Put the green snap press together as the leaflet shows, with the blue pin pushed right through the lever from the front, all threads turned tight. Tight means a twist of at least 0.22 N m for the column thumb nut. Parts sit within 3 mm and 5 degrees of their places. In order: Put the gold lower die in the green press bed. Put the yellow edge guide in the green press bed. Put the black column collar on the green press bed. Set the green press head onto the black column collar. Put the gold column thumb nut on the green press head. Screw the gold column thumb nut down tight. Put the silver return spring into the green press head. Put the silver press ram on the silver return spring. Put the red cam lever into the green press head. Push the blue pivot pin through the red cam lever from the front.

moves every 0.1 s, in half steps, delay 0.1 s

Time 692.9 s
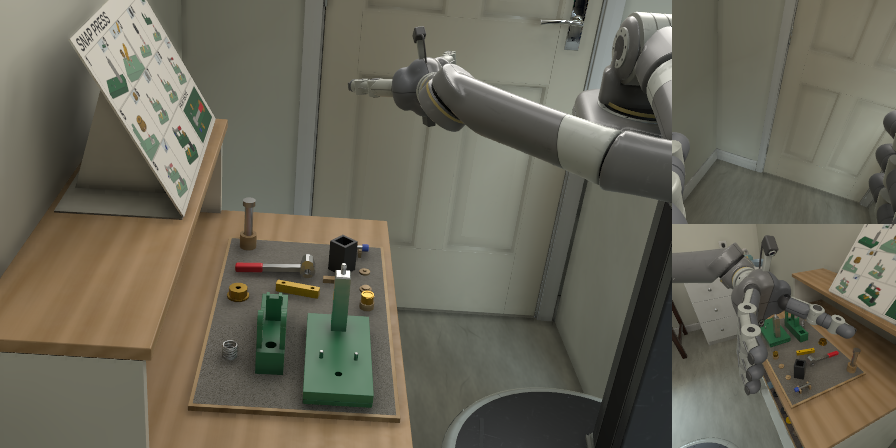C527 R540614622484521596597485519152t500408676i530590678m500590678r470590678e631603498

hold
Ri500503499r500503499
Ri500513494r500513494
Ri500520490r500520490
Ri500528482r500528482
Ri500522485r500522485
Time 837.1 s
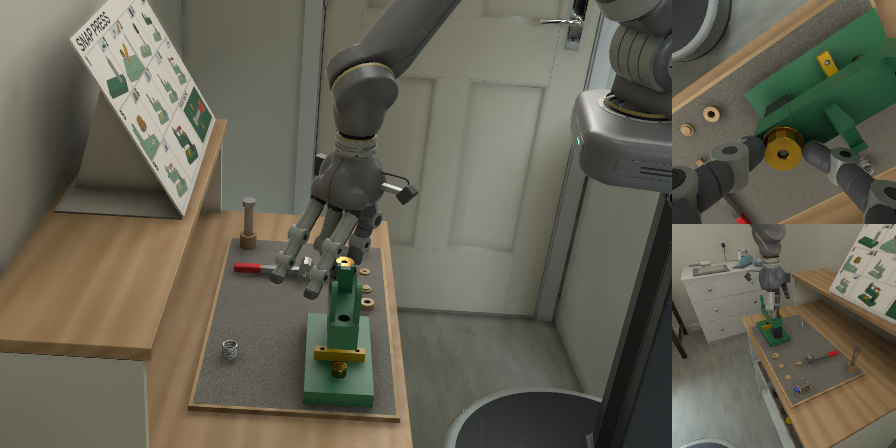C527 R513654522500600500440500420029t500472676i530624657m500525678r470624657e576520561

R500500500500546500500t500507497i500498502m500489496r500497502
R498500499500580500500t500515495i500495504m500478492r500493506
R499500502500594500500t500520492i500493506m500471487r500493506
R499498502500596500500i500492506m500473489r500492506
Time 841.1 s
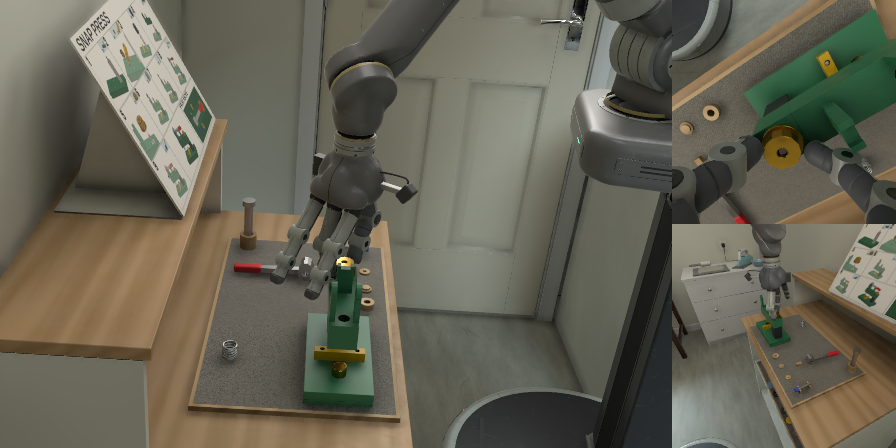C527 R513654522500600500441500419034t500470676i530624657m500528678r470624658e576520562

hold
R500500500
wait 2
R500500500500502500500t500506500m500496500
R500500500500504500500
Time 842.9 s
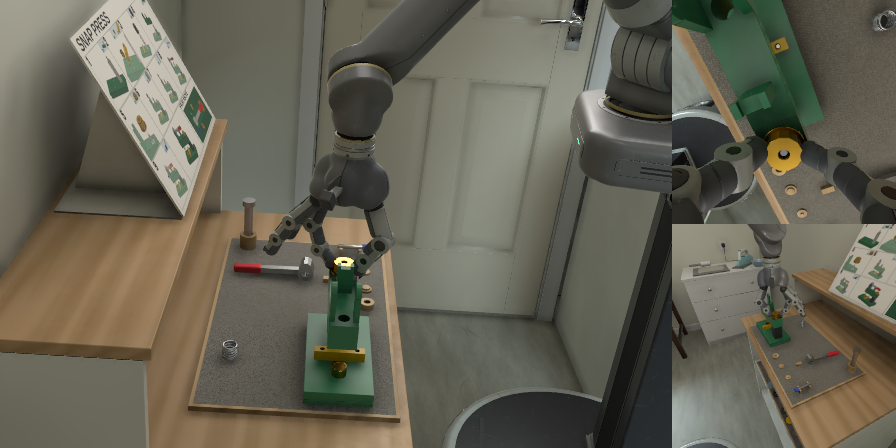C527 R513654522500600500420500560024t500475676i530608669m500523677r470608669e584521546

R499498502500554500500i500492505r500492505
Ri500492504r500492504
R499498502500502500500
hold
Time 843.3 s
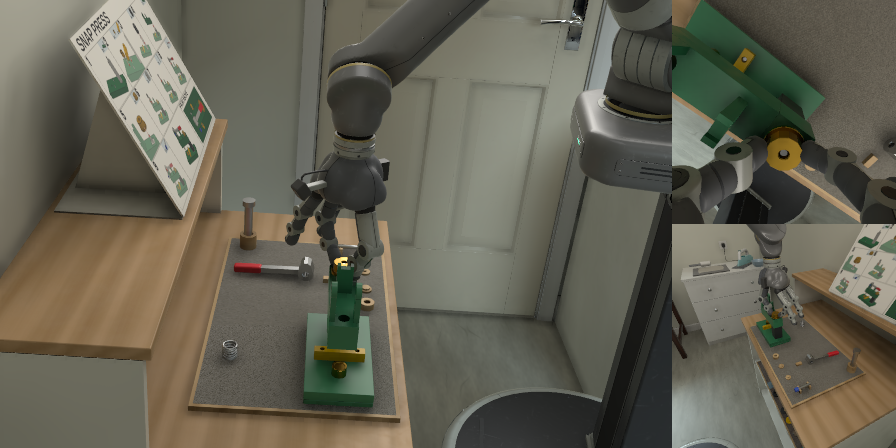C527 R513654522500600499444501583024t500475676i530598675m500523677r470598675e586522544

Ri500497501r500497501
Rt500514495i500498501m500479492r500498501
R499498502500496500500t500505499i500501500m500493498r500501500
R500498500500486500500t500499500m500501500
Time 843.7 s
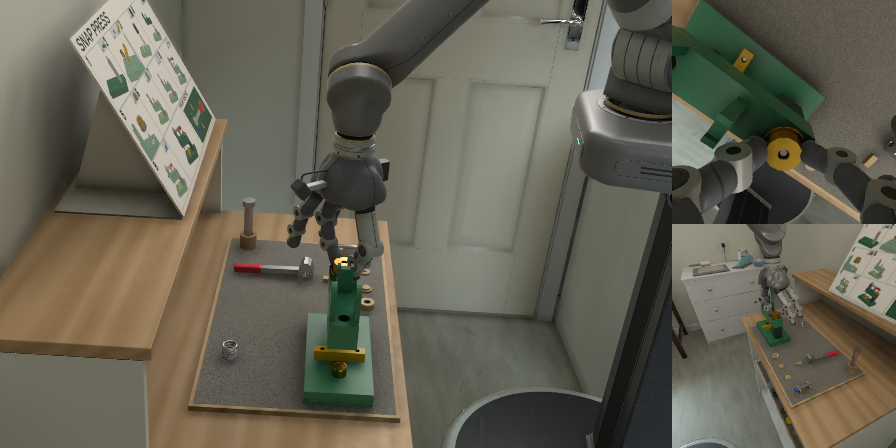C527 R513654522500600500443500582025t500474676i530595676m500523677r470595676e585522544

R500498500500452500500t500498500m500502500
R500500500500418500500t500497500m500503500
R500500500500406500500
R502500501500404500500
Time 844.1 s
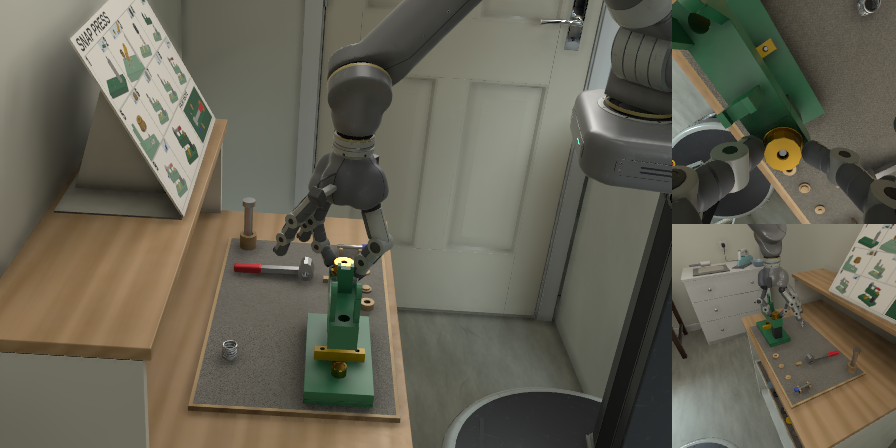C527 R512654522500600500409500542032t500471676i530597676m500526678r470597676e583521549

R500498500500402500500e487494527
R500498500500402500500i500505497r500505497
R501500498500404500500i500509495r500509495
R500502500498404499500i500512493r500512493
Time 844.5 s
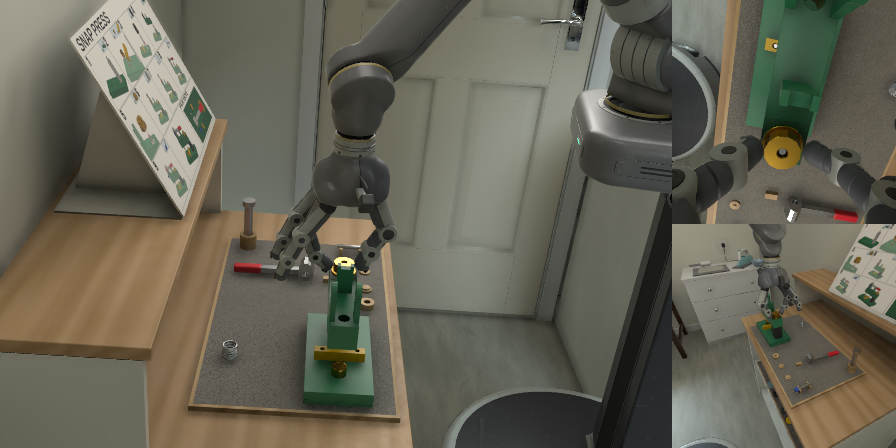C527 R512654522500600500403500477032t500471676i530599675m500527678r470599674e580520553

R502500501498404499500i500510494r500510494
R502500501500410500500
R501500498500446500500i500508495m500501500r500508495
R500500500500484500500i500510493r500510493
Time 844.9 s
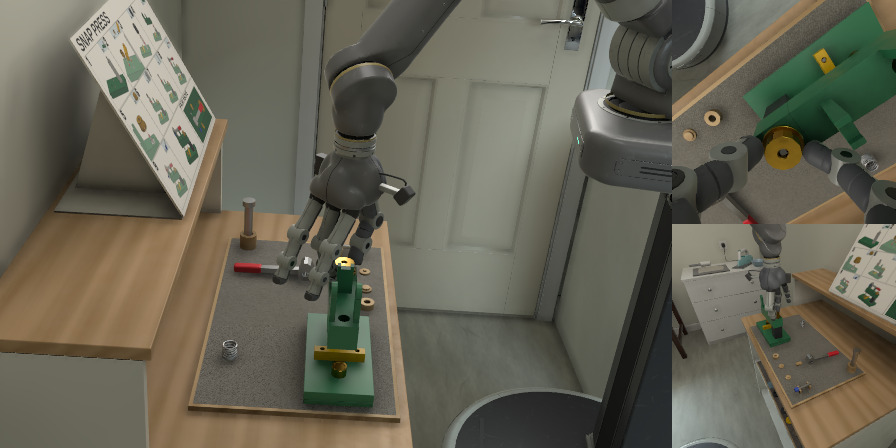C527 R513654522500600500440500420032t500471676i530610668m500527678r470610668e576520561

Rt500499499i500510492r500510492
hold
Rt500505500i500507494m500497501r500507494
R500500500500502500500t500505500m500496500
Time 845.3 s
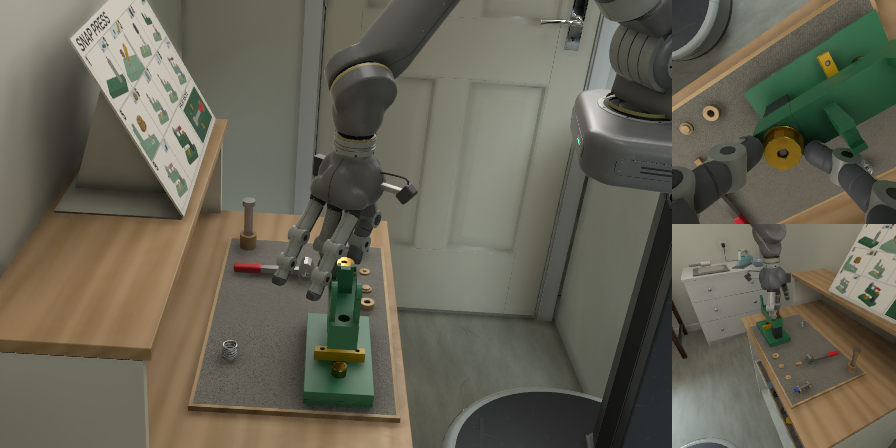C527 R513654522500600500442500419034t500470676i530620660m500527678r470620660e576520561

R500500500500504500500m500495500
R500500500500508500500t500499500m500494500
R500500500500514500500t500504499i500499501m500493498r500499501
R500500500500546500500t500512496i500494505m500483494r500493506
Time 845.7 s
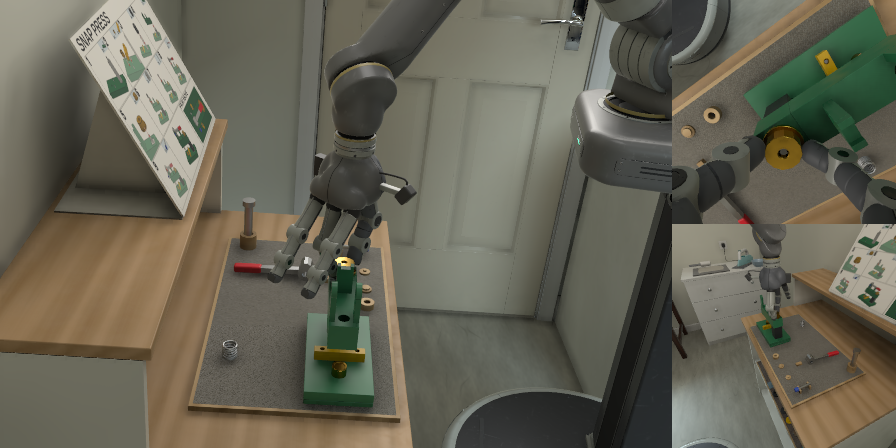C527 R513654522500600500438500422029t500472676i530625657m500524679r470625657e576520561

R500500500500580500500t500520493i500493506m500474489
R499500502500594500500t500520493i500493506m500473488r500493506
R499498502500596500500t500520493i500492506m500472488r500492506
R499498502500596500500i500492506r500492506
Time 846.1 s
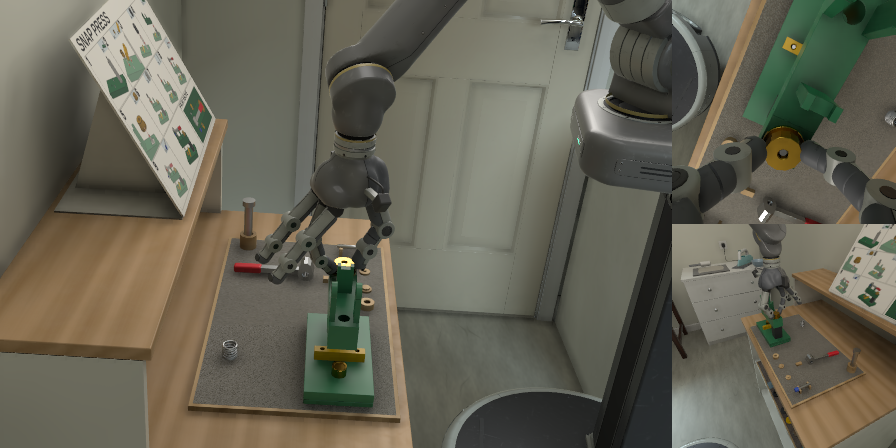C527 R513654522500600500402500480025t500474676i530617663m500522678r470617664e579520555

R499498502500596500500i500492506r500492506
R499498502500596500500i500492505r500492505
R499498502500596500500i500492505r500492505e521506461
R499498502500596500500i500493504r500493504
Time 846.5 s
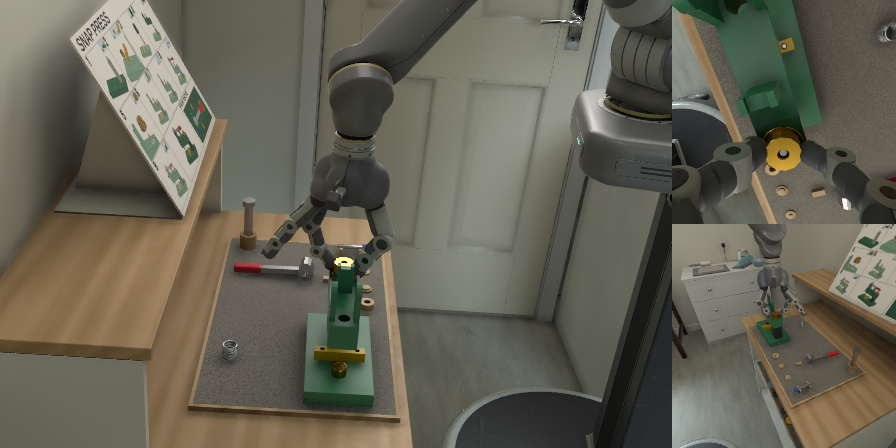C527 R513654522500600500410500544024t500474676i530608670m500522678r470608670e582521550

R500498500500588500500i500492504r500493504
R500498500500554500500
Ri500494503r500495502
Ri500494503
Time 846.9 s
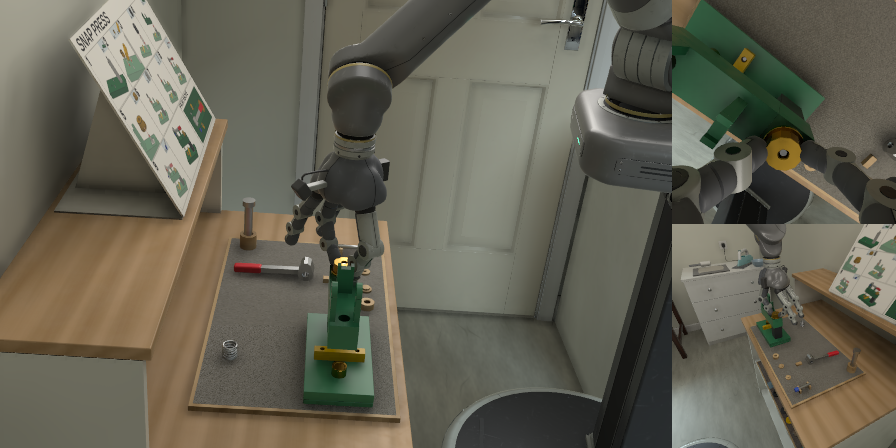C527 R513654522500600500444500583024t500474676i530599674m500522678r470600674e586522543

Rr500497501
R499498502t500515495i500498501m500478492r500498501
R499498502500496500500t500505499i500502499m500492498r500500501
R499498502500486500500t500499500m500501500r500501500
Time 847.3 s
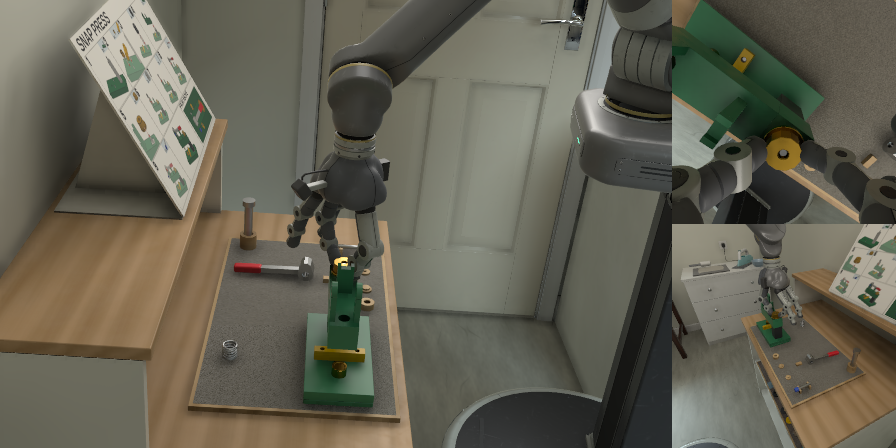C527 R513654522500600500443500582025t500474676i530596676m500523678r470597675e586522543

R500500500500454500500t500498500m500502500
R500500500500420500500t500497500i500502499m500503500
R501500503500406500500
R499500502500402500500t500498499
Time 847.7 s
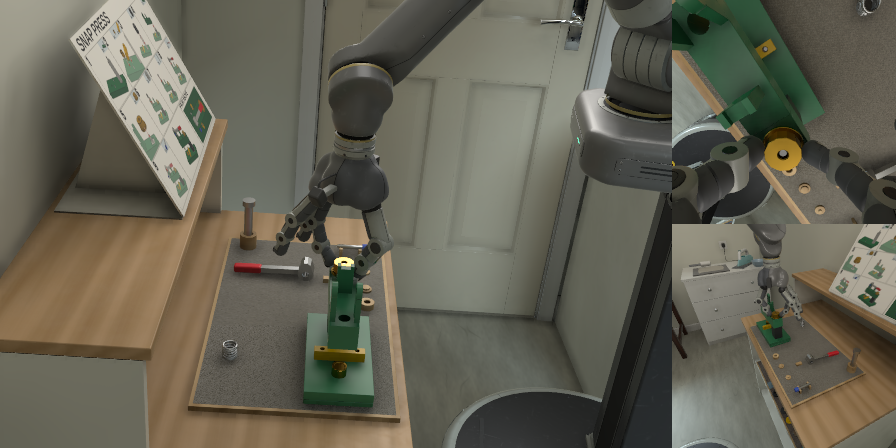C527 R512654522500600500409500542032t500471676i530598675m500526678r470598675e583521548

R501500498500404500500
R501498498500404500500
R500498500500402500500t500501500i500508496m500501500r500508496
R500500500500404500500t500500501i500516490r500515491
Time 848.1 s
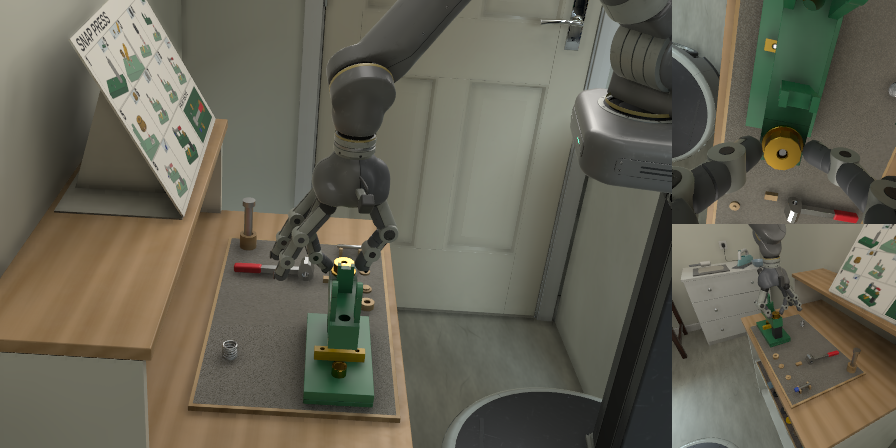C527 R512654522499600500405499468033t500470675i530600674m500526678r470600675e579520556

R500502500500404500500i500516490m500502500r500516490
R502500501501410498500i500516489r500513491
R502500501501446498500i500512491r500512490
Ri500509493r500510492
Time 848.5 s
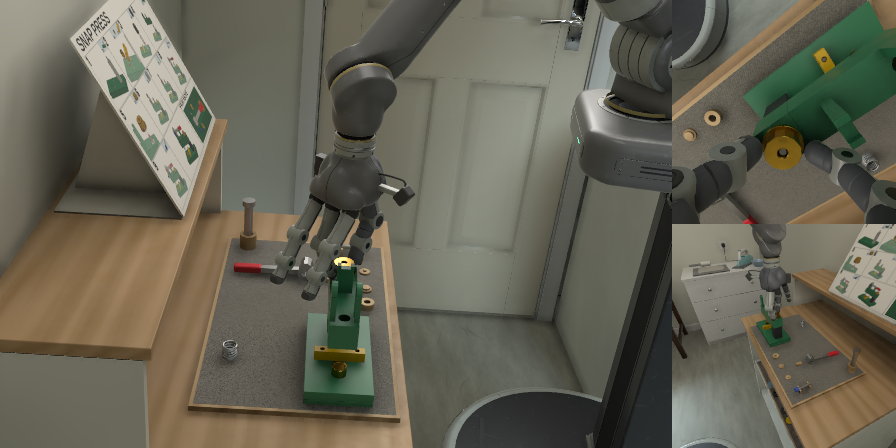C527 R513654522500600500441500419035t500470676i530619662m500528678r470617663e576520561

R501500498500498500500r500507494
hold
Ri500501499r500501499
R499500502500502500500t500505500m500495500
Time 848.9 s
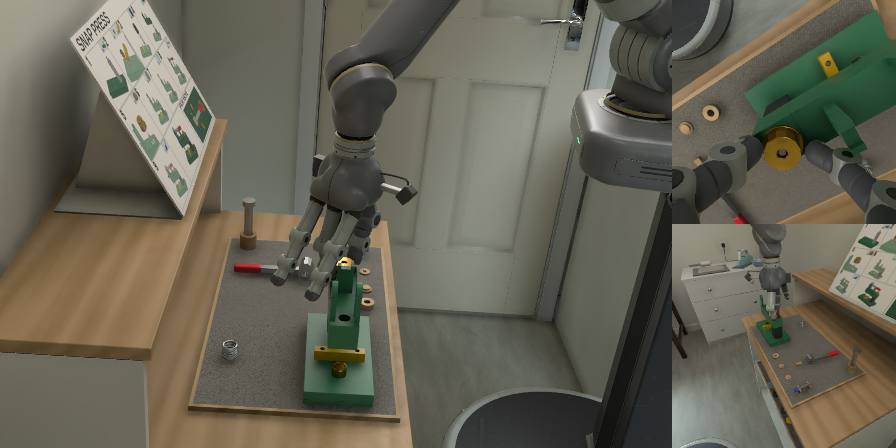C527 R513654522500600500442500418035t500470676i530624657m500528678r470622660e576520561

R500500500500504500500t500506500m500494500
R502500501500506500500t500506500
R502500501500506500500t500501500m500494500
R500500500500514500500t500505498i500501499m500493498
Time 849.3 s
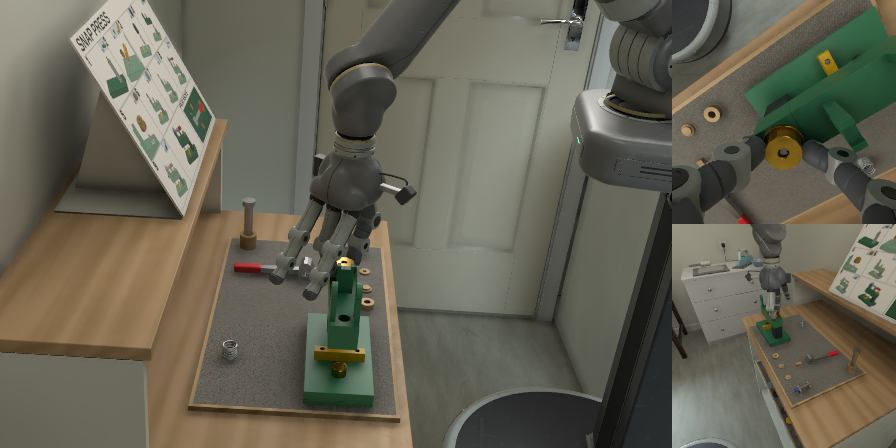C527 R513654522500600500439500420028t500473677i530623659m500525679r470623659e576520561

R500500500500546500500t500512496i500498501m500482493r500498501
R500500500500580500500t500520493i500494505m500473488r500494505
R500500500500594500500t500521492i500492506m500471487r500491507
R500498500500596500500t500521492i500493505m500471487r500493505
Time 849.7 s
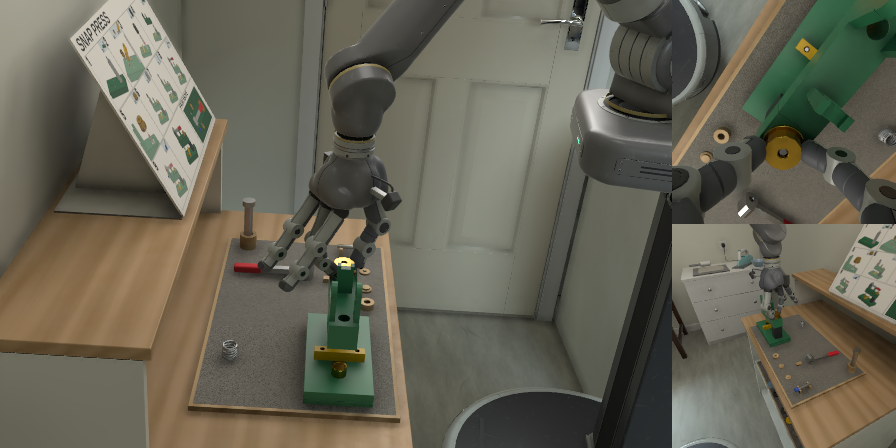C527 R513654522500600500412500453025t500474676i530617664m500523678r470617664e577520558

R500498500500596500500i500495503r500495504e522502464
R500498500500596500500i500498501r500498501
R500498500500596500500
R499498502500596500500
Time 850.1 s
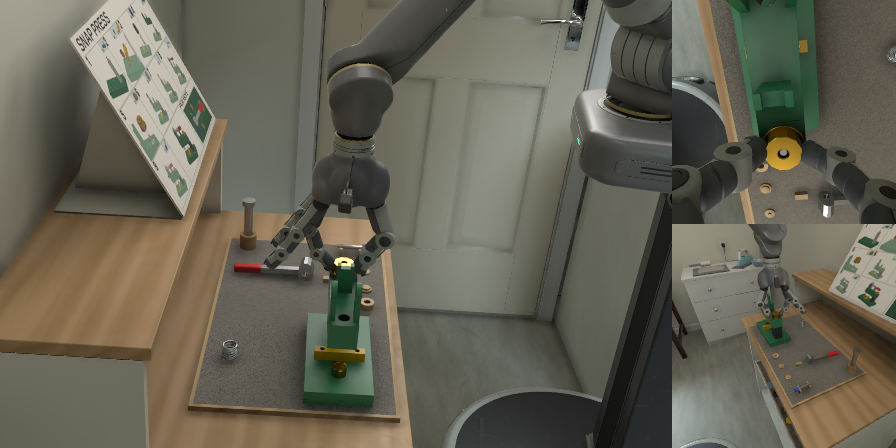C527 R513655522500600500403500526025t500474676i530604673m500523678r470608670e581521551

R500498500500596500500i500504497r500496502
R500498500500588500500r500494504
R500498500500554500500
Rr500495503
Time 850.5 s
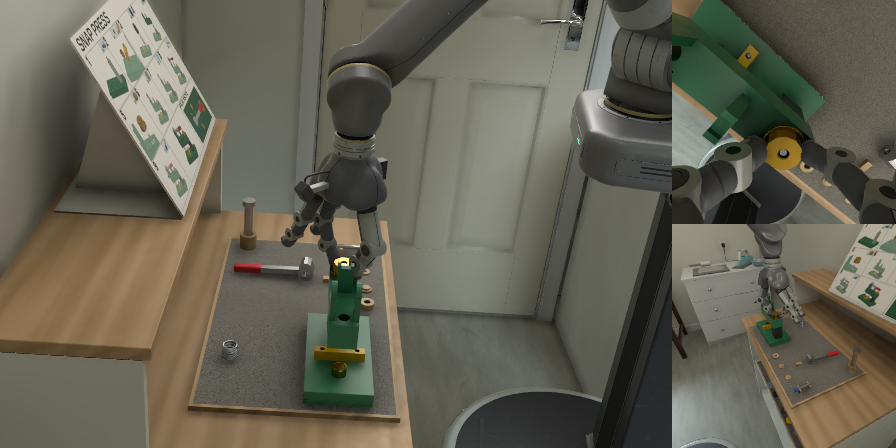C527 R513655522500600500441501581025t500474676i530602674m500523678r470605672e585522544

Rm500470487r500499500
hold
R499498502500500500500r500499500
Rr500497501
R500498500500498500500t500510497i500503498m500485495r500498501
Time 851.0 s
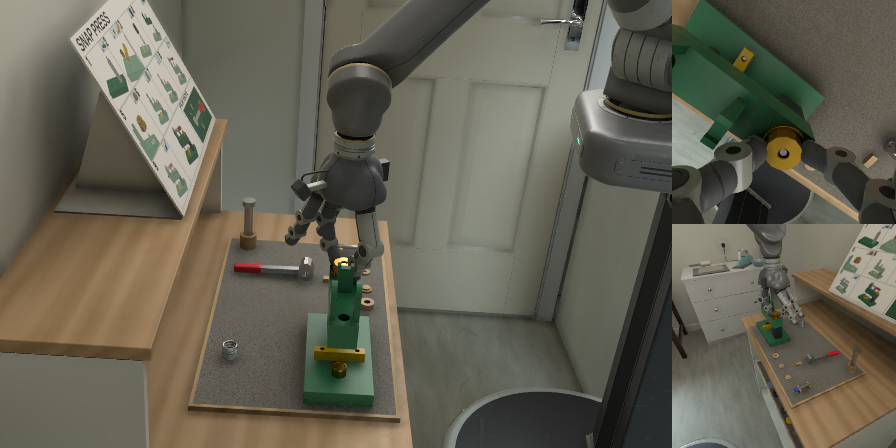C527 R513655522500600500444501583025t500474676i530602674m500523678r470601674e586522543

R500498500500494500500t500501500i500501500m500499500r500501500
R500498500500472500500t500498500m500501500
R499500502500436500500t500497500m500502500
R499500502500410500500t500496500m500503500
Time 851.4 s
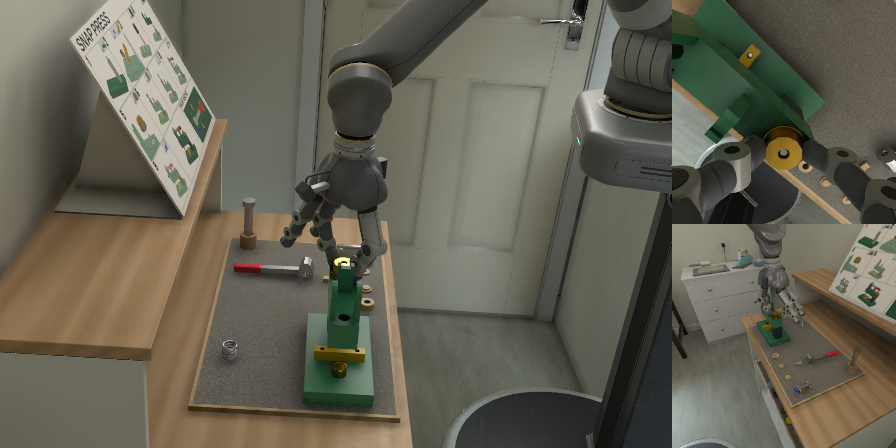C527 R513654522500600500424500566029t500472676i530602674m500525678r470602674e584522546

R500500500500402500500m500504500r500501499
R500500500500404500500t500498499i500504498r500504497
R501500498500404500500t500500499i500511493r500511493
R500498500498404499500i500515489r500515490
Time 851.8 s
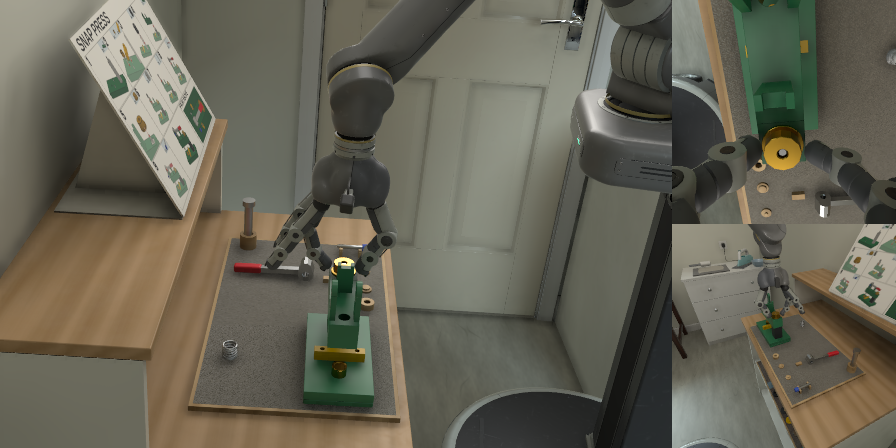C527 R512654522500600500400500496035t500469676i530606672m500528679r470606671e580520553

R500498500498404499500i500510493r500516489
R500500500500404500500i500513490r500512491
R503502499500402500500i500511491r500508493
R503500499500426500500
